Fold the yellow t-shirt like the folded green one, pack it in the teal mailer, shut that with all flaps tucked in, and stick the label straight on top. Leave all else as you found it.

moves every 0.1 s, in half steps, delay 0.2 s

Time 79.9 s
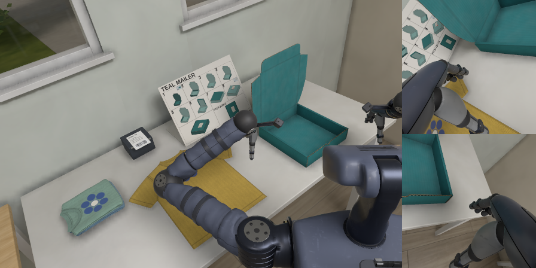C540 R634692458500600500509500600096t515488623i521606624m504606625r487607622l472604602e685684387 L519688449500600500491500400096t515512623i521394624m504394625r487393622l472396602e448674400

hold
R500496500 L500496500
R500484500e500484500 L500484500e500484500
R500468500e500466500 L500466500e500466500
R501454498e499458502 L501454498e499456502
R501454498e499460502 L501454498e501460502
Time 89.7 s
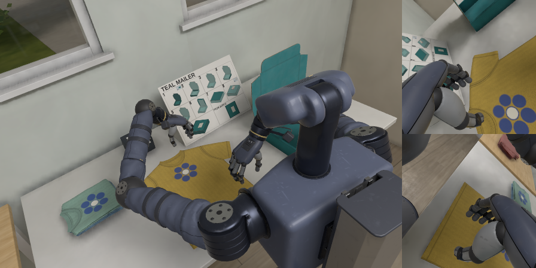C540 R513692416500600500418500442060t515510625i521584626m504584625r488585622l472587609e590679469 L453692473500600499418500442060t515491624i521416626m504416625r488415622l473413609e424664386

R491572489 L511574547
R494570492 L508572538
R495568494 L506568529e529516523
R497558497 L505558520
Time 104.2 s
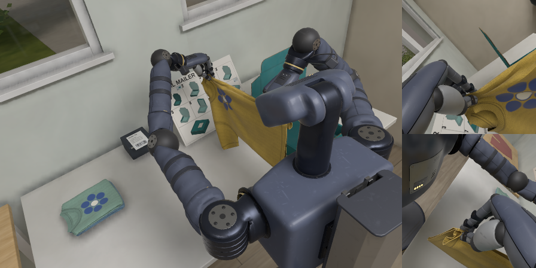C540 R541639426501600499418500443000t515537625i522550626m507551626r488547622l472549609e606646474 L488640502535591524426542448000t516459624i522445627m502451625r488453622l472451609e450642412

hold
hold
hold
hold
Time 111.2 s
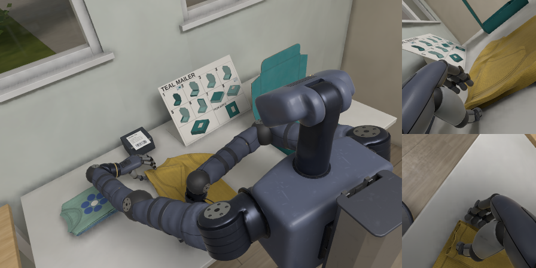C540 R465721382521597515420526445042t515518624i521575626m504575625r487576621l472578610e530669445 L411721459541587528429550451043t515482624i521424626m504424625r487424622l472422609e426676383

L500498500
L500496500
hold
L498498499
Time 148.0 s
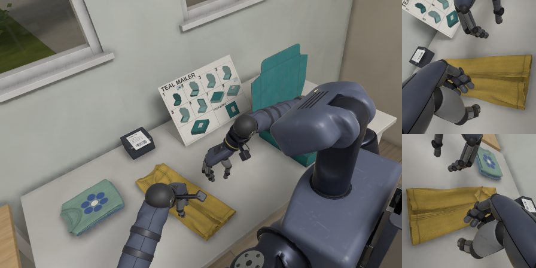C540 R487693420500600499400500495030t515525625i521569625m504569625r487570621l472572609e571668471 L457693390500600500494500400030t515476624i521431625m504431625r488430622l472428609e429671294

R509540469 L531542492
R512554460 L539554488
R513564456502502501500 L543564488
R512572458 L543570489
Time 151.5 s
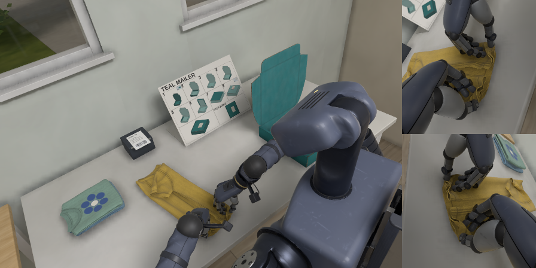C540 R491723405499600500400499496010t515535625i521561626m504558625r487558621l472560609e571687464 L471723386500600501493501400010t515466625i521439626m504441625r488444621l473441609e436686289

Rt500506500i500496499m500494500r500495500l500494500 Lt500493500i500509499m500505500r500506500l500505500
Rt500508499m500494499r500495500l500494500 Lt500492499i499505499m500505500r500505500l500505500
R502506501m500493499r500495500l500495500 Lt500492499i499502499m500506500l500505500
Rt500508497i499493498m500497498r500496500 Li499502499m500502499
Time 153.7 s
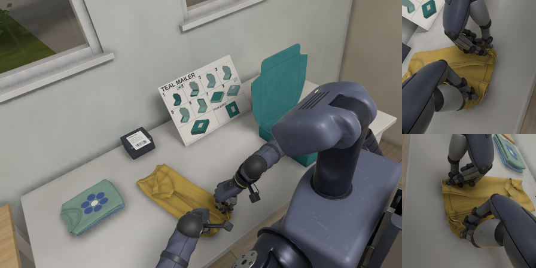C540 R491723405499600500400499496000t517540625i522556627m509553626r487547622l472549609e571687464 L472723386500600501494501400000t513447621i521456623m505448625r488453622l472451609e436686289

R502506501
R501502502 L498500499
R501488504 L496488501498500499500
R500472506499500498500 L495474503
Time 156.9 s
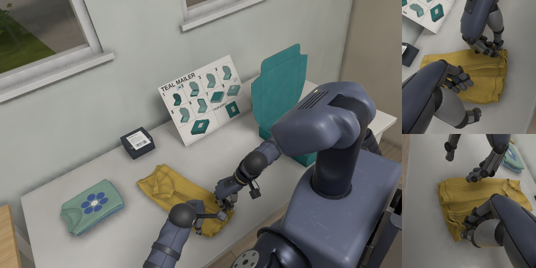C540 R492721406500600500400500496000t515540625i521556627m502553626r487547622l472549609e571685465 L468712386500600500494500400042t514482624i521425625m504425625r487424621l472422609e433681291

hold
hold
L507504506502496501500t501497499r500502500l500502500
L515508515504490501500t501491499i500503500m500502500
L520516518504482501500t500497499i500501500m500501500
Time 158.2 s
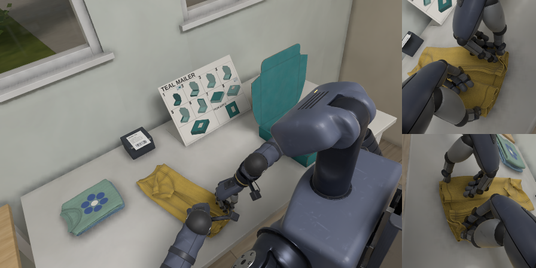C540 R493722406500600500400500496000t515540625i521556627m502553626r487547622l472549609e572686465 L473722391499600505511505401037t515479624i521427625m504427625r487426621l472424609e437691295

hold
L500502500
L500504500
L500504500
L500506500
hold
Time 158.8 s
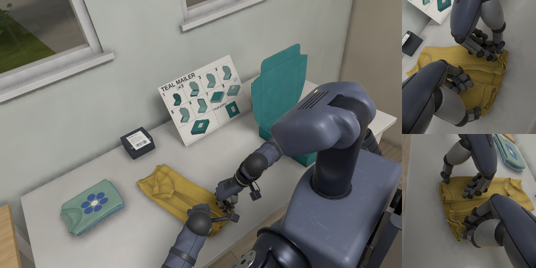C540 R493722406500600500400500496000t515540625i521556627m502553626r487547622l472549609e572686465 L473723391499600505510505401038t515480624i521427625m504426625r487426621l472424609e437691294

L500506500
hold
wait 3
Lt500495500i500505500m500504500r500505500l500506500
hold
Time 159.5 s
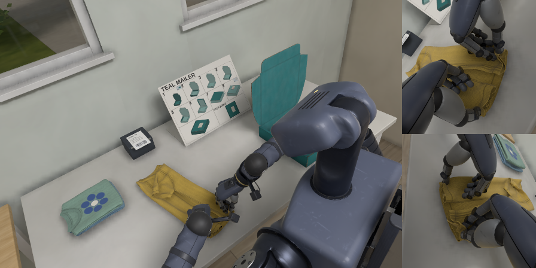C540 R493722406500600500400500496000t515540625i521556627m502553626r487547622l472549609e572686465 L473723391499600505510505401038t515480624i521427625m504426625r487426621l472424609e437691295

L500508500i500505500m500504500r500505500l500506500
Lt500496500i500505500m500504500r500505500l500505500
L500506500t500496500i500505500m500504500r500505500l500505500
Lt501495500i500505500m500504500r500505500l501505500
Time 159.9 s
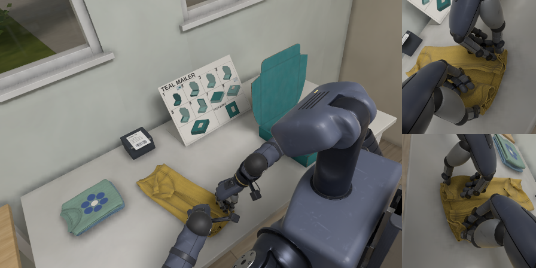C540 R493722406500600500400500496000t515540625i521556627m502553626r487547622l472549609e572686465 L473723391499600505510505401030t514476624i521432625m504431625r487431621l472430609e437691295

Lt501495500i500506500m500504500r500505500l501505500
Lt501495500i500506500m500505500r500505500l500505500
Lt500495500i500506500m500505500r500505500l500504500
Lt500495500i500506500m500505500r500505500l500504500
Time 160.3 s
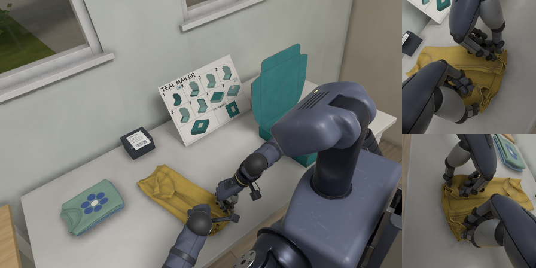C540 R493722406500600500400500496000t515540625i521556627m502553626r487547622l472549609e572686465 L473723391499600505510505401020t515472624i521438626m504436625r487438622l473437609e437691295

Lt500495500i500507499m500505500r500505500l500505500
L498508499t500495500i500507499m500505500r500505500
Lt501494500i500507499m500505500r500505500l500505500
Lt501494500m500505500r500506500l500505500
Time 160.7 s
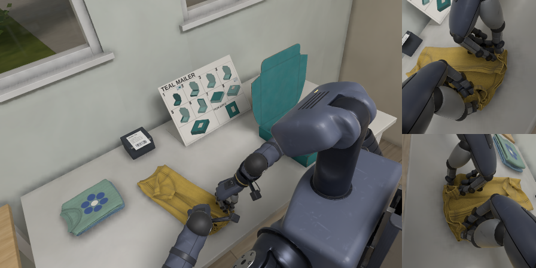C540 R493722406500600500400500496000t515540625i521556627m502553626r487547622l472549609e572686465 L473723391499600505510505401009t514467625i521445626m504441625r487444622l472443609e438691295

Lt500497500i499506499m500506500r500506500l500505500
Lt500499499m500506499r500506499l500505500
L498506499m500507499
Lt501490497i500505498m500503498
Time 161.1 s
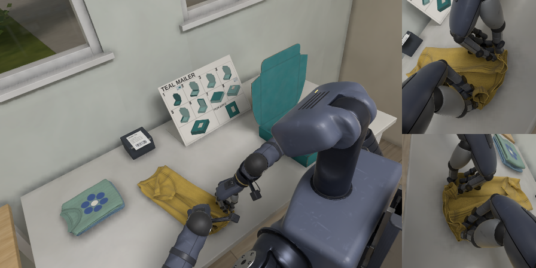C540 R493722406500600500400500496000t515540625i521556627m502553626r487547622l472549609e572686465 L473723391499600505510505401003t515465625i521449626m504446626r487450622l472449609e438691294

Lt503473490i499512495m501506496
L501508498t505459480i498519490m501509494
Lt506454475i496523488m501511494
hold
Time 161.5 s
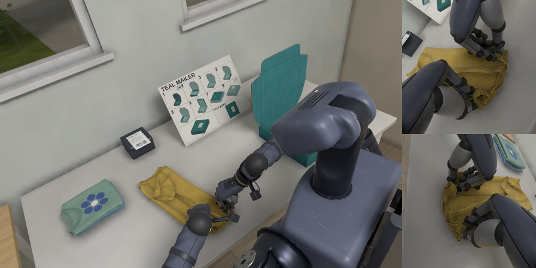C540 R493722406500600500400500496000t515540625i521556627m502553626r487547622l472549609e572686465 L473723391499600505510505401000t515466625i522451625m504449625r487452621l472451609e437691294

hold
Lm503512493
L498508499
hold
hold
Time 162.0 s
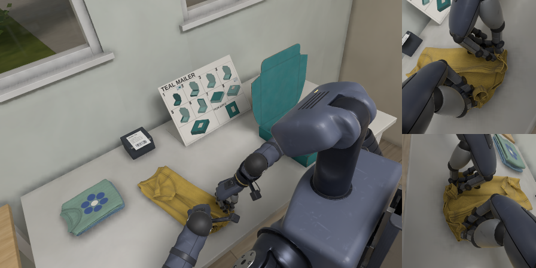C540 R493722406500600500400500496000t515540625i521556627m502553626r487547622l472549609e572686465 L473723391499600505510505401000t515462624i522448626m502449625r487452621l472451609e438692294

hold
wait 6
R498486501 L495492496496500499500
R497470503 L492476493492498498500
R496458505 L489460495492498498500
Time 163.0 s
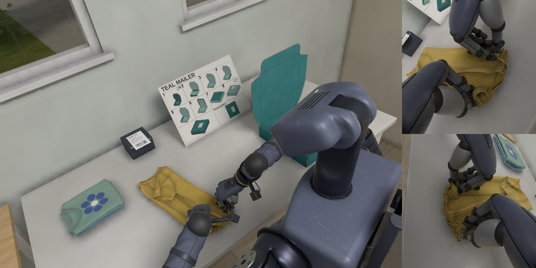C540 R493722406500600500400500496000t515540625i521556627m502553626r487547622l472549609e572686465 L473723391499600505510505401000t515462624i522448626m505448625r487453621l472451609e438691294

R496450505498498499500 L491450495492500498500i496527486
R494442505497498497500 L491442495493500496500
R494436505495500494500 L493438496495500494500
R494432505495500494500 L492436498495500494500
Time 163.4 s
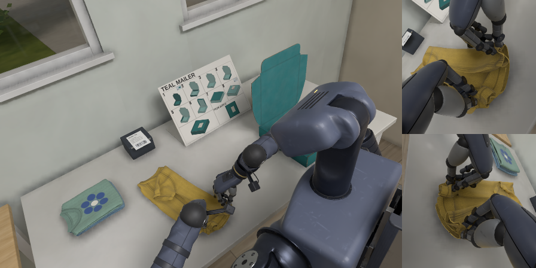C540 R492713407500600499400500496000t515540625i521556627m502553626r487547622l472549609e570682467 L471716389501600499511499401000t515462624i522448626m505449625r487453621l472451609e435687297

R494432507495500494500 L492434498493500494500
R493434508493500494500e479454508 L494434500492500493500
R491436508492500491500 L494436505492500493500
R491440510492500491500 L494442507492500493500
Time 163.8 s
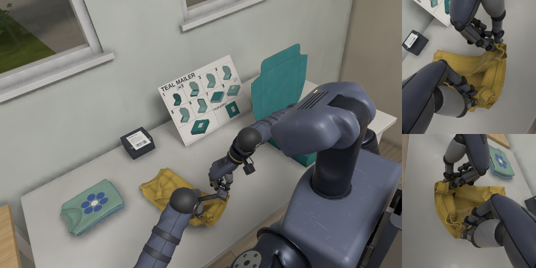C540 R491697408505600495400504495000t515540625i521556627m502553626r487547622l472549609e565674469 L469699388506600495511494401000t515462624i522448626m505449625r487453621l472451609e431680301

R491446508492500493500 L494448507493500494500
R494454507493500494500 L494456505493500494500
R496462505495500494500 L494464505495500494500
R497480503 L497480503
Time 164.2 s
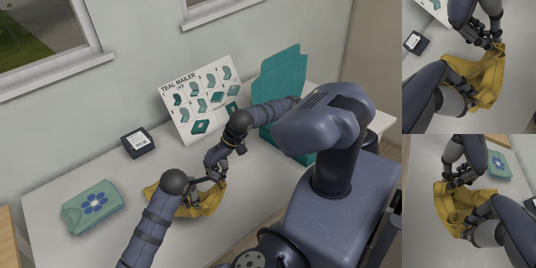C540 R489685410510599490401509495000t515540625i521556626m502553626r487547622l472549609e561666470 L468688389510599490511489401000t515462624i522448626m505449625r487453621l472451609e428674309

hold
hold
hold
hold
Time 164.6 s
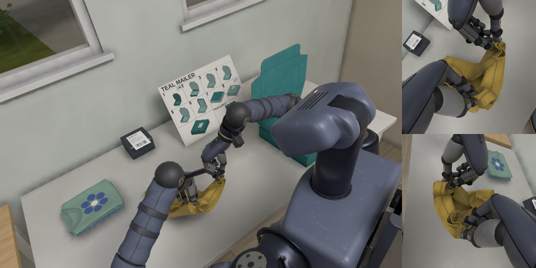C540 R488680410512598488401512495000t515540625i521556626m502553626r487547622l472549609e559663470 L467683390513598488510486401000t515462624i522448626m505449625r487453621l472451609e427671311

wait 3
B504500501
B517500502
R498502501 B532500504
L494504507498500499500 B541500505
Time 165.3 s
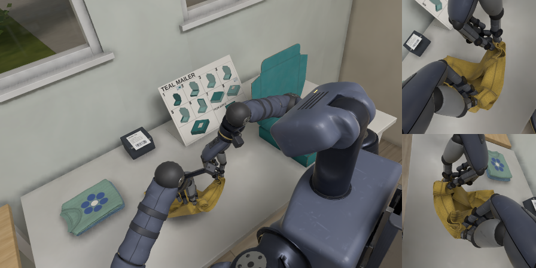C540 R488680411512599488401511495000t515540625i521556626m502553626r487547622l472549609e558663470 L467683390512598488511487401000t515462624i522448626m505449625r487453621l472451609e427672312

B542500505
L500500500 B535500504
B519500502
hold
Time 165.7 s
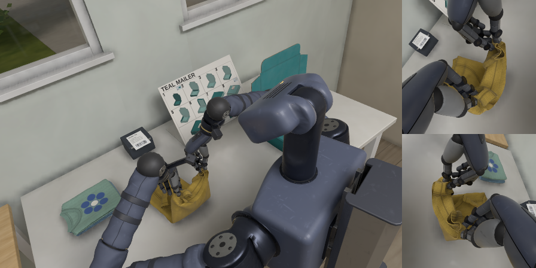C540 R473681422513598488401512493000t515540625i521556626m502553626r487547622l472549609e545663481 L452684402513598487512486402000t515462624i522448626m505449625r487453621l472451609e415671321

hold
hold
hold
hold
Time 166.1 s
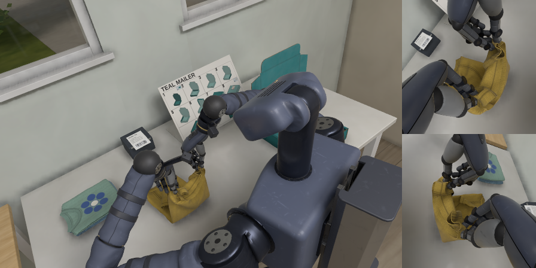C540 R472680423512598488401512493000t515540625i521556626m502553626r487547622l472549609e540663484 L451683402513598488512486402000t515462624i522448626m505449625r487453621l472451609e412671324

hold
hold
hold
hold
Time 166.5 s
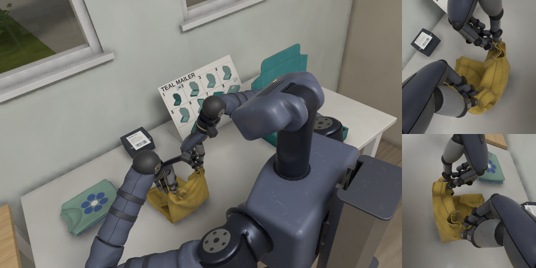C540 R471680423512598488401512493000t515540625i521556626m502553626r487547622l472549609e540663484 L451683403513598488512486402000t515462624i522448626m505449625r487453621l472451609e412671324

hold
hold
R490500507499500498500 L490500507499500498500
R478502519495500494500 L478502519495500496500
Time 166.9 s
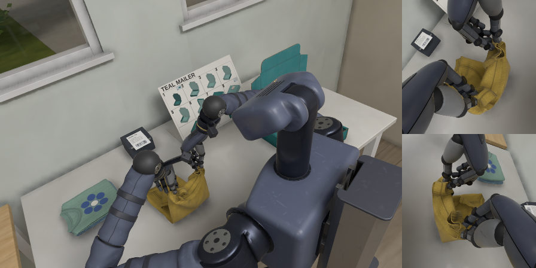C540 R471680423512598488401512493000t515540625i521556626m502553626r487547622l472549609e541663484 L451683403513598488512486402000t515462624i522448626m505449625r487453621l472451609e412671324

R469504527493502494500 L467504526493502494500
R464506529492502493500 L463506529494502492500
R462510531492502491500 L459510532492502491500
R459514534490502491500 L458512536490502491500
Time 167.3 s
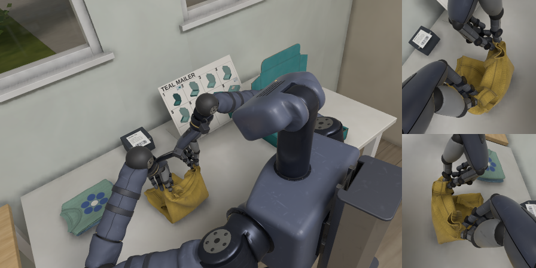C540 R466681428516597484401515493000t515540625i521556626m502553626r487547622l472549609e539663484 L445684407516597484511482402000t515462624i522448626m505449625r487453621l472451609e412671326

R456518537488502490500 L456516537490500491500
R455522539488502490500 L453520539488500490500
R457530540489500488500 L455530539486502490500
R458540538489500488500 L457540540487500488500
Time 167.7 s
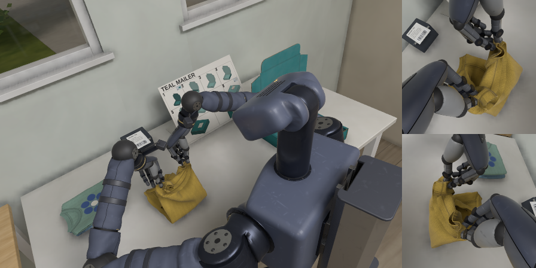C540 R457684435523594476403522493000t515540625i521556626m502553626r487547622l472549609e536665482 L436687414523594476508474404000t515462624i522448626m505449625r487453621l472451609e412672332

R460550536487500488500 L460550538489500488500
R463556535487500488500 L460556536489500488500
R468558532487500488500 L463554533487500488500
R471556529489500488500 L469550528487500488500
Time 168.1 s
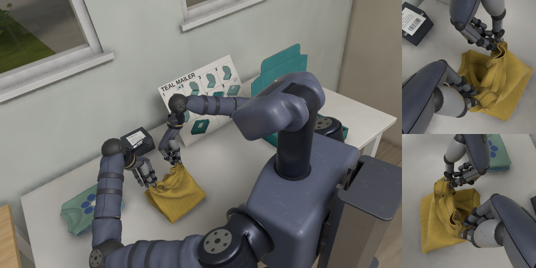C540 R448694443532589467405531490000t515540625i521556626m502553626r487547622l472549609e530668479 L427697422532589467504463407000t515462624i522448626m505449625r487453621l472451609e414673341

R474554526489500488500 L474546526488498490500
R477550521489502488500 L477544522488500490500
R480546517491502489500 L480538517490500491500
R483542516492500491500 L485534515492500491500
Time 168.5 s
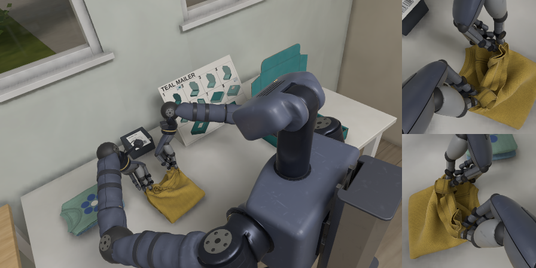C540 R443704448540582459408538487000t515540625i521556626m502553626r487547622l472549609e523672474 L421706428540582459501455411000t515462624i522449626m505449625r487453621l472451609e418674351

R488534513492500493500 L488528513493500494500
R491528510493500494500 L491522510493500496500
R496516505 L494512505497500497500
hold
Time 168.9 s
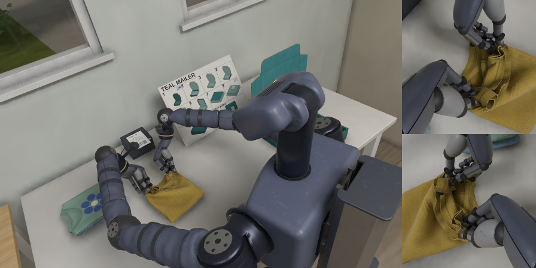C540 R439714452546575452412544484000t515540625i521556626m502553626r487547622l472549609e517673468 L417714431546575453497448415000t515462624i522449626m505449625r487453621l472451609e421674359

hold
hold
hold
hold
